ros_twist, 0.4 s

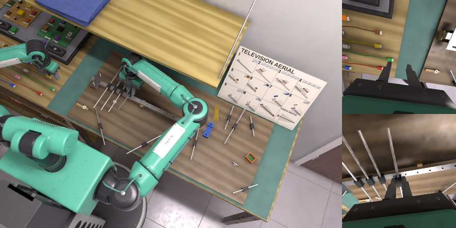R 525 16 88, -24 -1 -97, 1 -100 1, 15. L 412 384 122, 1 0 -100, 1 -100 0, 40. Base. Camera 8 -413 1343, 37 15 -92, 45 -89 4

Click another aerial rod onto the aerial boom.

right_twist: {linear: {x: 0.004, y: 0.035, z: -0.018}, angular: {x: 0.00, y: 0.02, z: -0.01}}
right_gripper: {position: 0.000}
left_twist: {linear: {x: 0.000, y: 0.000, z: 0.000}, angular: {x: 0.00, y: 0.00, z: 0.00}}
left_gripper: {position: 0.040}
cmd_vel: {linear: {x: 0.000, y: 0.000}, angular: {z: 0.000}}
